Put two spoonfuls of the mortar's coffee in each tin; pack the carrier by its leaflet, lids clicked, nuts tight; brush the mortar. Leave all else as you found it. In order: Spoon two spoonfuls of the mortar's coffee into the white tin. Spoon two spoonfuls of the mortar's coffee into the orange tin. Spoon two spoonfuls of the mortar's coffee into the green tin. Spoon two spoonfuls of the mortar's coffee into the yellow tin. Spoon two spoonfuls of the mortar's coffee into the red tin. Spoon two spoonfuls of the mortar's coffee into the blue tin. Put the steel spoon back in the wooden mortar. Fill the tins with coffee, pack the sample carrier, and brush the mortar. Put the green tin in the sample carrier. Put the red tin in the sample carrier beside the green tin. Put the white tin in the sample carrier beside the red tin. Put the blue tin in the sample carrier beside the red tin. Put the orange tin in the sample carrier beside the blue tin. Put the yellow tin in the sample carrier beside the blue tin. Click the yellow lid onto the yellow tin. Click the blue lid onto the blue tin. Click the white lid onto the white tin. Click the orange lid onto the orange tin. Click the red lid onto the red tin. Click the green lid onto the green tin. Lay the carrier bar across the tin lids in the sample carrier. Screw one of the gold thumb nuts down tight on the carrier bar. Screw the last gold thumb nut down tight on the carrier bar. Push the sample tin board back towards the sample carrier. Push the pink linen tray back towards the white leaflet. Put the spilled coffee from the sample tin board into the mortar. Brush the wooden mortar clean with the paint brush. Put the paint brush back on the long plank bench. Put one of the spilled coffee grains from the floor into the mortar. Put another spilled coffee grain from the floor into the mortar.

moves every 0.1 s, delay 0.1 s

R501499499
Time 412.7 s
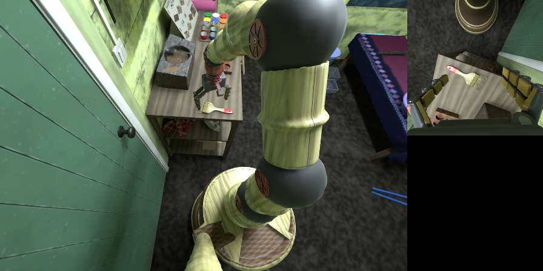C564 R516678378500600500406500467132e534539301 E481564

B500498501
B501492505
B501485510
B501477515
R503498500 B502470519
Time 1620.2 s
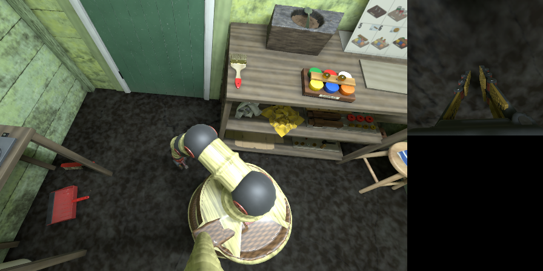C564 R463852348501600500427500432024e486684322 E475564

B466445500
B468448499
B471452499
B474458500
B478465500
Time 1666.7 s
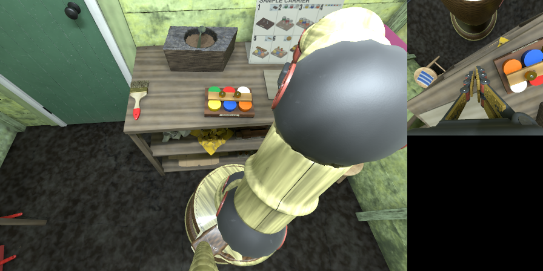C562 R578640362502600499407502538004e537534275 E465562

R470471550501489502500
R468474550501489501500
R466478551501489501500
R463481551501490501500
R461485550501490501500
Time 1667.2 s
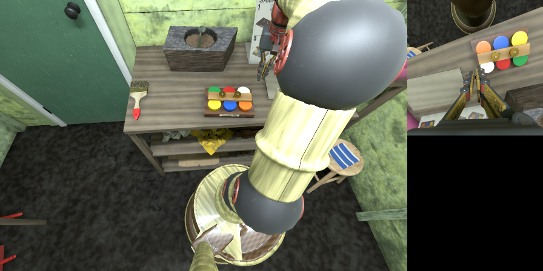C562 R563628387501600499402501520004e539534288 E465562

R459489549501490501500
R457493548501490501500
R455496547501491501500
R454498546501491501500
R453499545502492501500
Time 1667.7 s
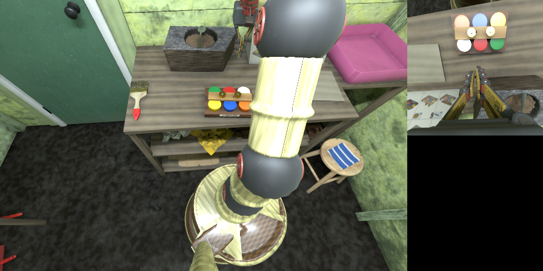C562 R538623416501600499400501500004e535541315 E465562

R451499543502492501500
R450498541503492501500
R449499540504492501500
R448498539504493501500
R449499538504493501500
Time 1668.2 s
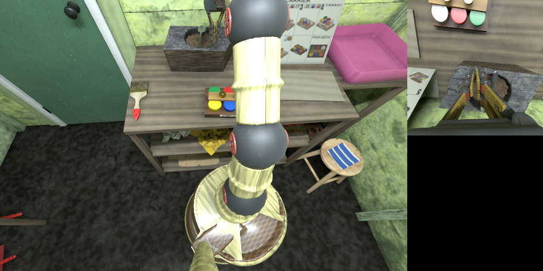C562 R512623439500600502401500485004e525552335 E465562

R453502536504494501500
R460505531503495501500
R474507523503497501500
R487507514
R495502506
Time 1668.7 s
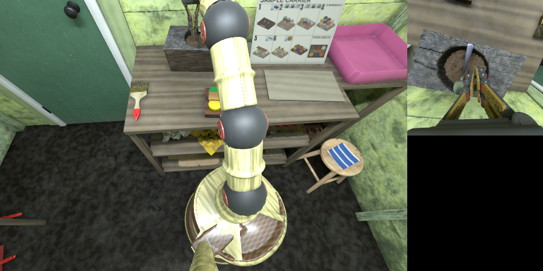C562 R493626455499600506403501477004e517564348 E465562

hold
R499499499
hold
hold
hold
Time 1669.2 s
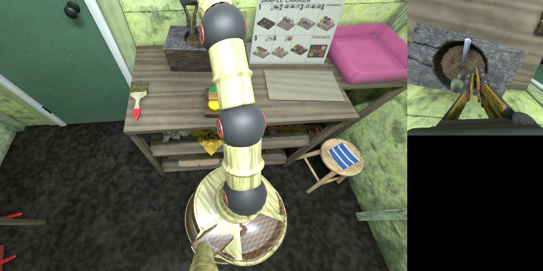C562 R492627457499600507403500477004e516564349 E465562

hold
R499498497
hold
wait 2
R500498499500500500520
hold
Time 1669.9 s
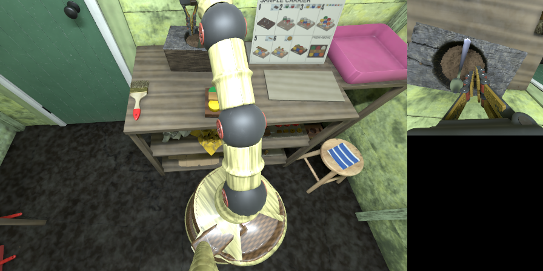C562 R492627456499600507403500477004e516564349 E465562

hold
hold
hold
hold
hold
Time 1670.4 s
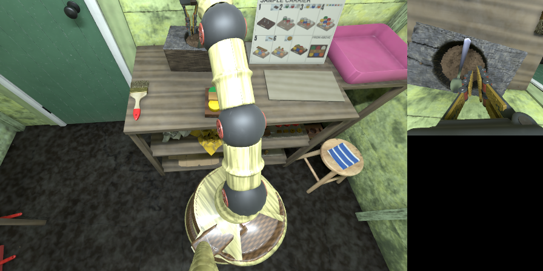C562 R492627456499600507403500477014e516564349 E465562

hold
hold
hold
hold
hold
R506493498500502500500
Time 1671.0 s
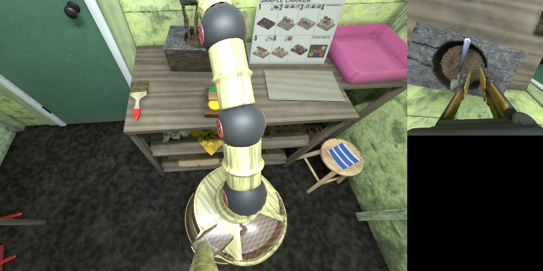C562 R492627456499600507403500477024e516564349 E465562

R516489499500505500500
R537490502499513501500
R556494504497519501500
R565496505496522500500
R563498505496522500500
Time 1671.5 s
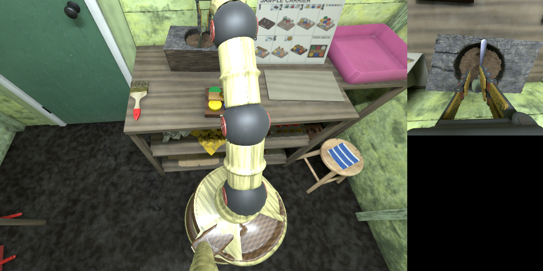C562 R514624458499600503400499503024e525565351 E465562

R551503503497518500500
R538508502498514499500
R520514500
R505520498500502499500
R499516498
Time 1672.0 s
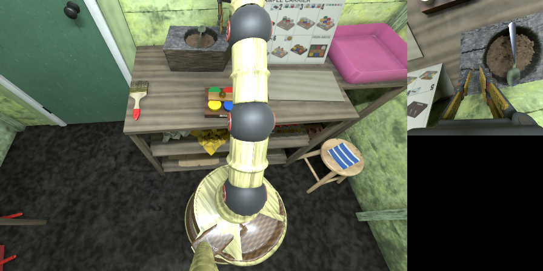C562 R531629460499600500403499524024e532568354 E465562

R499509498
hold
hold
hold
R497500500
R494501500
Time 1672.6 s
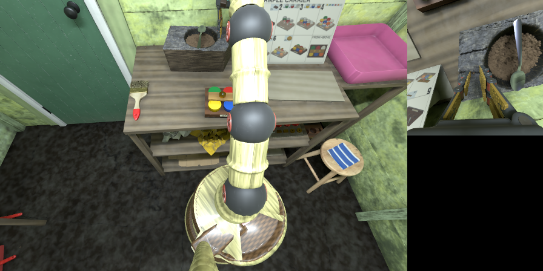C562 R531633460500600500403500524024e532568354 E465562

R491501501
R489501501
R488501501
R488501501
R488501501
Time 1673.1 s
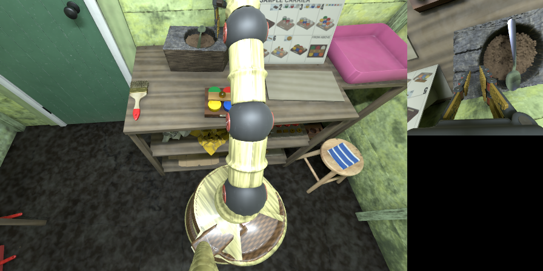C562 R526633461500600500403500524024e530570356 E465562

R488501501
R488501500
R489501500
R489500501
R490497501
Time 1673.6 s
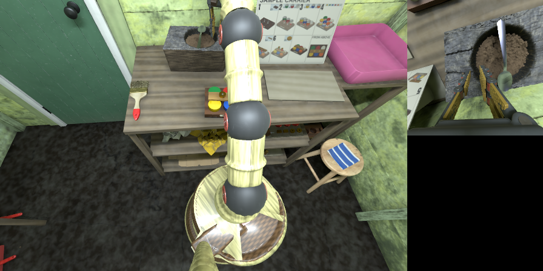C562 R522633462501600500403501524024e528571357 E465562

R495485499
R501472497
R504470497
R504479497
R502490498
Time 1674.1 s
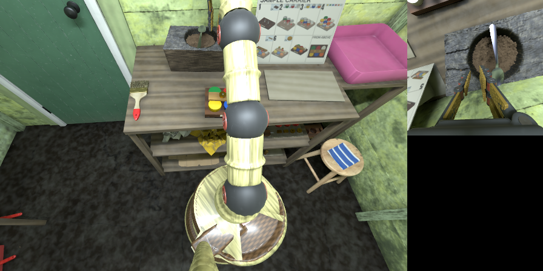C562 R520624462500600500403500524024e528572359 E465562

R500496498
hold
hold
hold
hold
R500493492500500500540
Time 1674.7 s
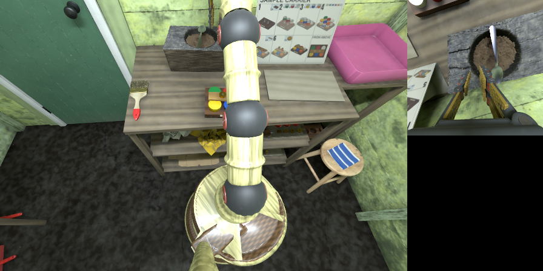C562 R520623462500600500403500524024e528572359 E465562

R501487485500500500540
R505481472501499500540
R508480460501499500540
R511484453502498500540
R512491453502498500534
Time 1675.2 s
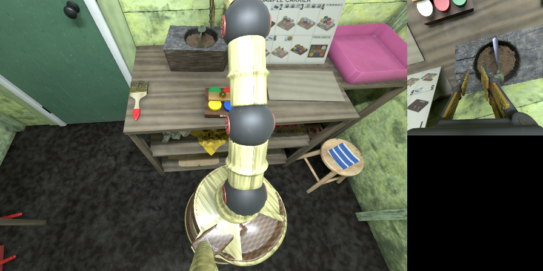C562 R523616449500600501403499523041e530554340 E465562

R514494450501497499500
R515493446501497499500
R516492442502497500500
R517491440502497500500
R517492440501497499500
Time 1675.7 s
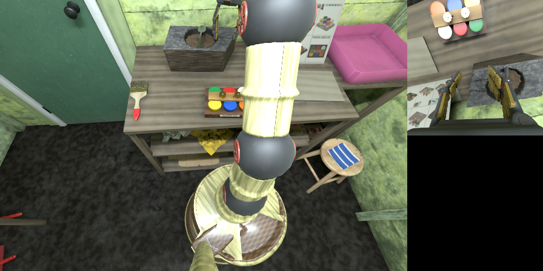C562 R531613421500600506401499517070e534537308 E465562

R516492441501497499500
R516492442501497500500
R516492442501497500500
R517492441501497499500
R516493441501497499500e498495442
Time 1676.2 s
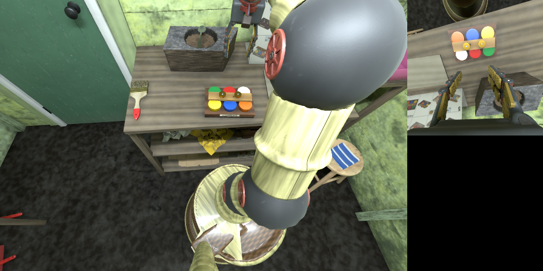C562 R540610389500599511401499511070e535531274 E465562

R516493443501497499500e496498445
R516492447501497499500
R513494457500497499500
R509495471
R505497485499499500500
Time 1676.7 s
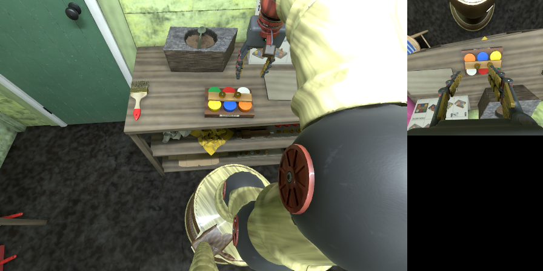C562 R547608363500599515400500505070e531533249 E465562

hold
hold
R501498500
hold
hold
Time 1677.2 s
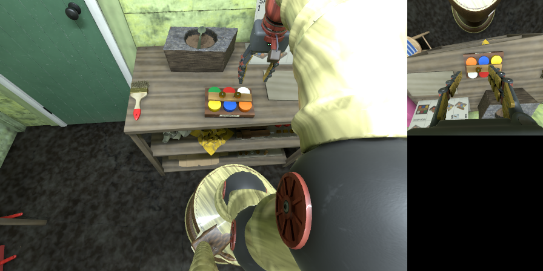C562 R548608360500599514400500505070e531533248 E465562

hold
R502498500
hold
hold
hold
hold
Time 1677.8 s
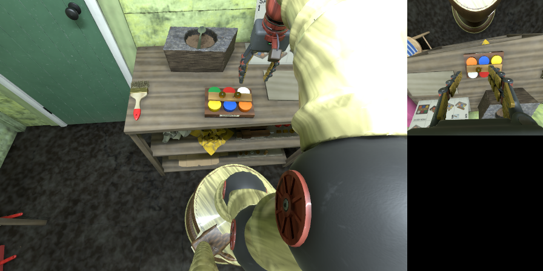C562 R548607360500599514400500505070e531533248 E465562

hold
hold
hold
hold
hold
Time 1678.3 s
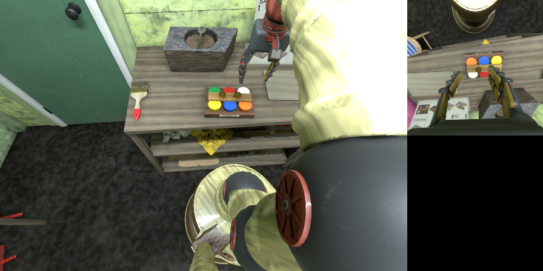C562 R548607360500599514400500505070e531533248 E465562

done
